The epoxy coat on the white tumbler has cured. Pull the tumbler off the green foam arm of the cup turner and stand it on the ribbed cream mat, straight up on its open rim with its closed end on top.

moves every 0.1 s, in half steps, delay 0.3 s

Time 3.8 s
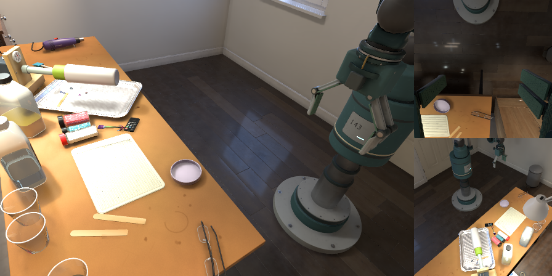C540 R599599384500600500555500417164e689427467

hold
R493500503
R482500512
R462502523
R442502535500502500500
R421502545500504502500
R412502551501506504500
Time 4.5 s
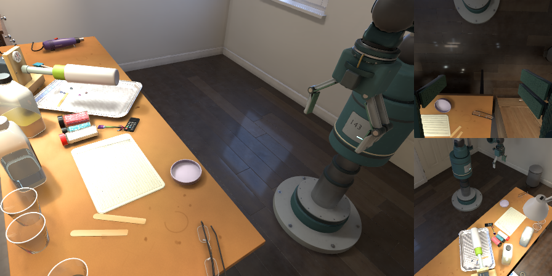C540 R596599386500600500555500417164e688427467

R408502554501508506500
R407500556501510506500
R407498556501510508500
R407498556501508508500
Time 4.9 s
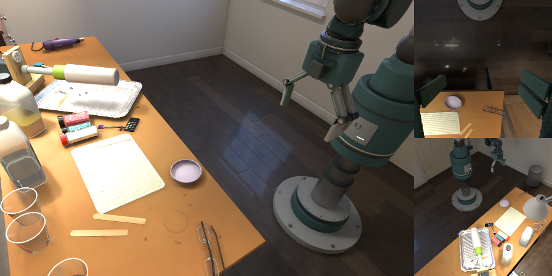C540 R578599396500600499553499415164e681428466

R408498554501508508500
R407498556503510507500
R409496556503510507500
R407496556501508508500
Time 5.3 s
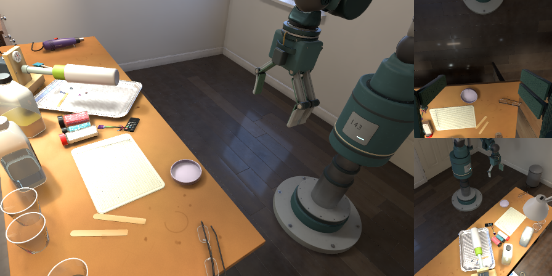C540 R558599408498600497547499412164e673430467

R407496556501508508500
R406496554501510508500
R406496554501510508500
R409496556501510508500
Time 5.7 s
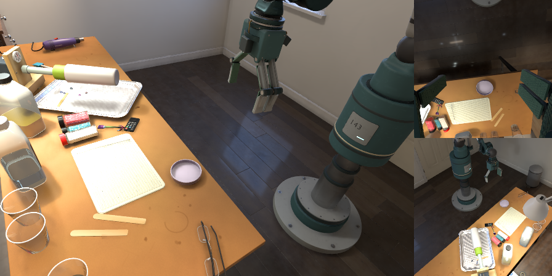C540 R537598420495600497541500409164e663433468

R407494556501510508500
R407494556501508508500
R406496554501508508500
R406496554501510508500
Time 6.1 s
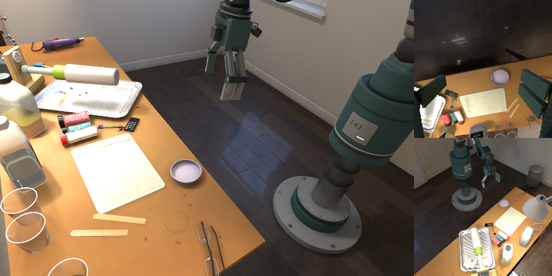C540 R517597432492600497534500406164e652437469

R407496556501510508500
R406494554501508508500
R408496554501508508500
R406496554501510508500
